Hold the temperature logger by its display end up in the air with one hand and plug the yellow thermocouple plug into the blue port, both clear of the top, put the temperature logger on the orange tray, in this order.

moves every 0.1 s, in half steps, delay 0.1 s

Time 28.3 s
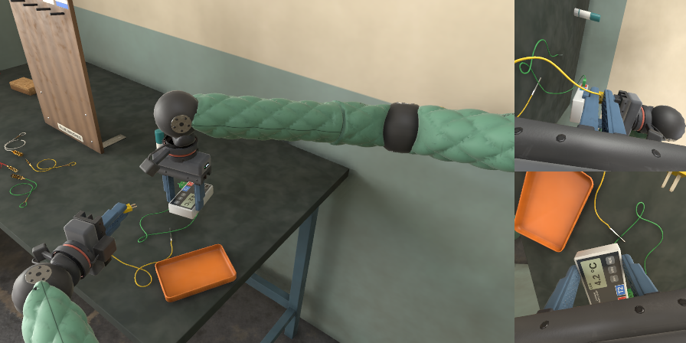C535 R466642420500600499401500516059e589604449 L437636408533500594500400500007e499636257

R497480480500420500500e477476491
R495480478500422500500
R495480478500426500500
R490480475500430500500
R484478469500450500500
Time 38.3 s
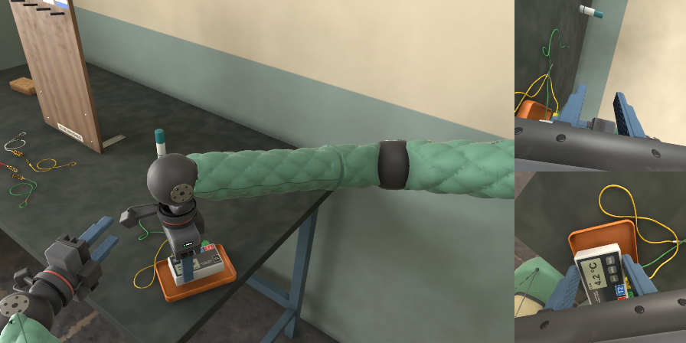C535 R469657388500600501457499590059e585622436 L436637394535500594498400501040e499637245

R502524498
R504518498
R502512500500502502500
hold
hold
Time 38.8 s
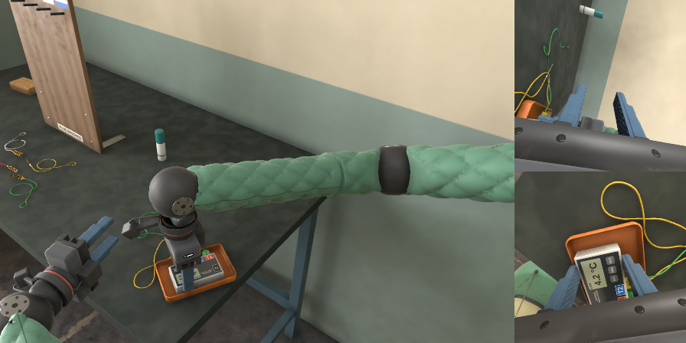C535 R469662387499600501458499591059e586625435 L436637394535500594498400501040e499637245

R502500500
hold
R502496500
hold
hold
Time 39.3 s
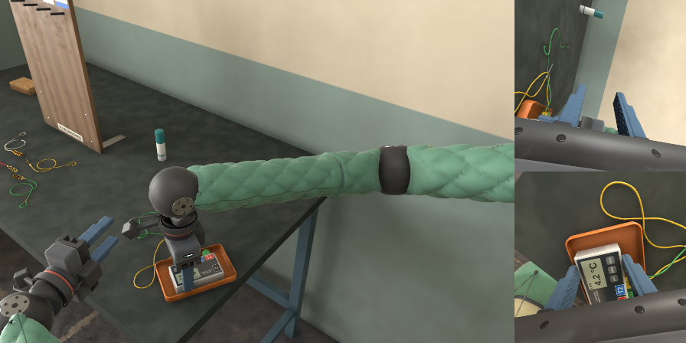C535 R469662388499600501458499591059e585625435 L436637394535500594498400501040e499637245

hold
R502498500500500500516
hold
hold
hold
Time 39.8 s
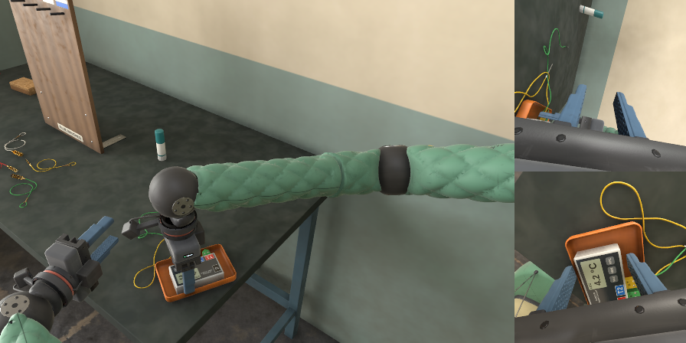C535 R469662388499600501458499591075e585625435 L436637394535500594498400501040e499637245

R502494500
R502476500
R502450500498500500509
R502426500
R504418500500500500506e478456507
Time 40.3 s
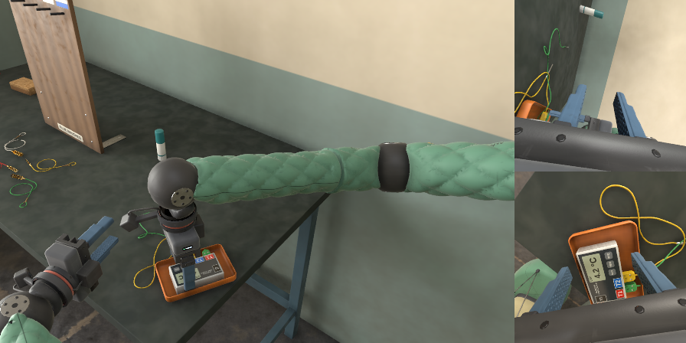C535 R469652388499600500458499591091e584622436 L436637394535500594498400501040e499637245

R504422500e477444512
R502430500e481434517
R502452500e483448511
hold
R502496500
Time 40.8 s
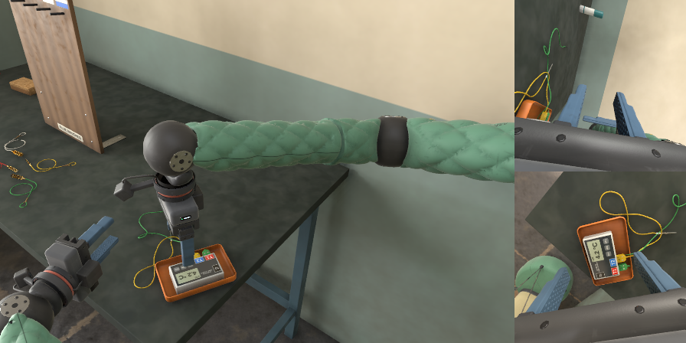C535 R469640388499600501458499591090e582609441 L436637394535500594498400501040e499637245

hold
hold
hold
hold
hold
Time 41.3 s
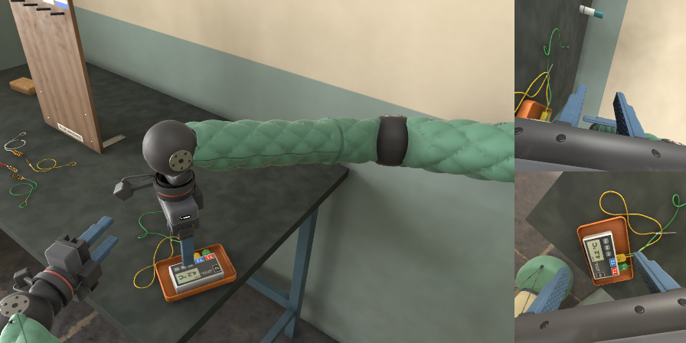C535 R469640388499600501458499591090e582609441 L436637394535500594498400501040e499637245

R502498500
hold
hold
hold
hold
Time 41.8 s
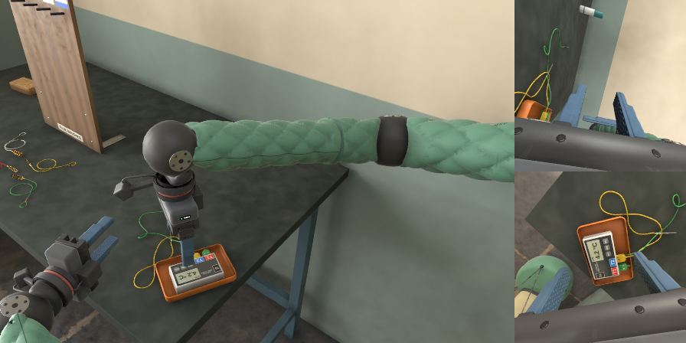C535 R469640388499600501458499591090e582609441 L436637394535500594498400501040e499637245

hold
hold
hold
hold
hold
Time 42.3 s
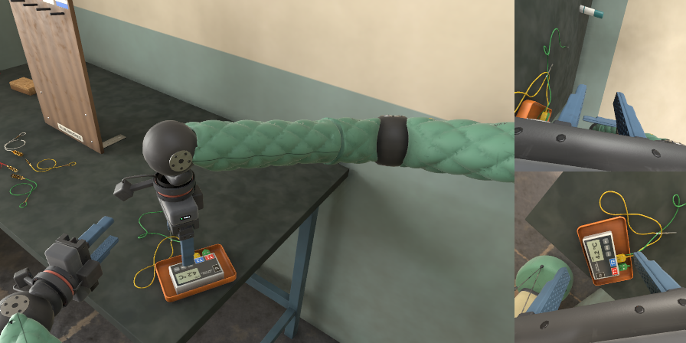C535 R469640388499600501458499591090e582609441 L436637394535500594498400501040e499637245

done
